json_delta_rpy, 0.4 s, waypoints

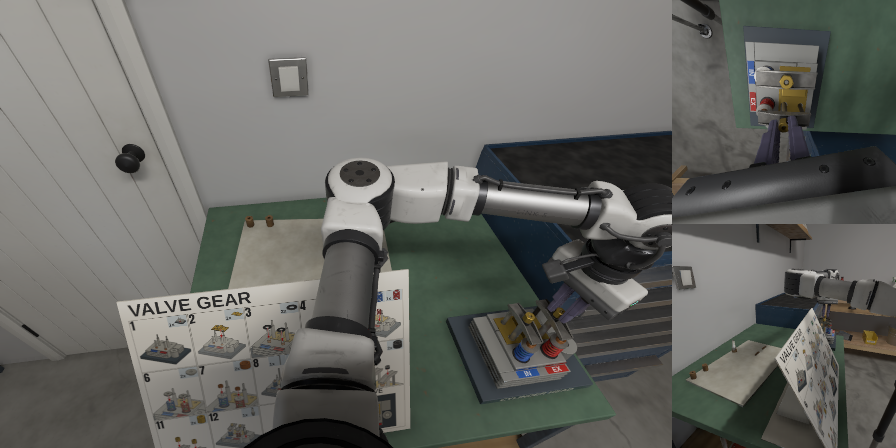R 489 -438 160, 0 -1 -100, 96 28 0, 13. Base. Camera 251 -11 658, 71 -10 -70, -13 -99 0

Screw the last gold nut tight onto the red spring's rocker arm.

{"arm": {"position": {"x": 0.1, "y": 0.0, "z": -3.0}, "rotation": {"roll": 0.0, "pitch": 0.1, "yaw": -0.5}, "grip": 0.25}, "base": {"forward": -0.1, "left": -0.1, "turn_left": 0.0}}
